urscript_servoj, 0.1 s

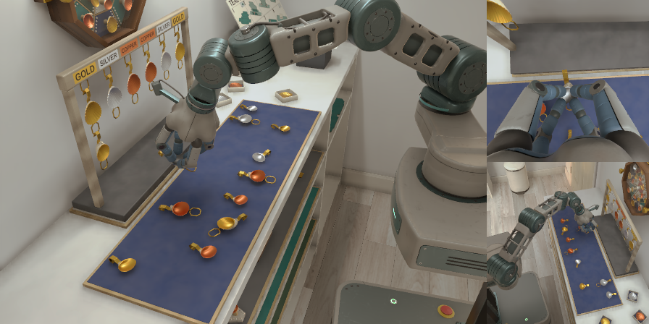R joints 81 -114 53 56 29 49 151, 637 46 105, 41 -12 -90, -76 -60 -26, 16, tips 0 -17 157, 19 0 157, 0 18 157, -18 0 157. Torso joints 511. Base. Camera 287 772 631, 22 -79 -57, -97 -26 -2
servoj([1.4145, -1.9837, 0.9302, 0.9847, 0.5119, 0.8586, 2.6378])
rq_move(230)
set_thumb([0.000, -0.017, 0.157])
set_index([0.019, 0.000, 0.157])
set_middle([0.000, 0.018, 0.157])
set_ring([-0.018, 0.000, 0.157])
set_torso([0.511])
set_base([0.000, 0.000, 0.0000])

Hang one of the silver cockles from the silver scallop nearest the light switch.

servoj([1.6196, -2.2243, 0.9462, 1.0504, 0.5794, 0.5110, 2.6866])
rq_move(254)
set_thumb([0.000, -0.011, 0.154])
set_index([0.008, 0.000, 0.152])
set_middle([0.000, 0.008, 0.152])
set_ring([-0.007, 0.000, 0.152])
set_torso([0.513])
set_base([0.000, 0.000, 0.0001])
